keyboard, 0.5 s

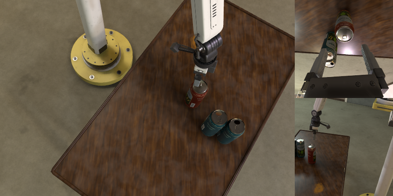R 213 866 414, 8 100 -3, 34 0 94, 68. Camera 1539, 4 94 35, 100 -4 0

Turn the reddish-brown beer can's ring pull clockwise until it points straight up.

esc
